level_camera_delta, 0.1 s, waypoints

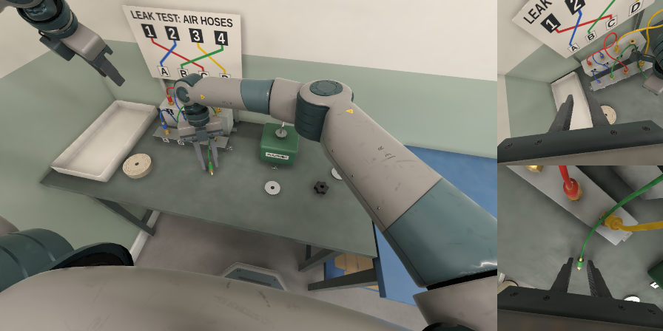R -136 549 393, 6 96 -26, 97 0 24, 34. L -364 275 487, -14 86 48, 85 36 -40, 34. Camera 1396, 0 82 58, 100 0 0

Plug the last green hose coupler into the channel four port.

R500507498500500500500 L500500500500500499500
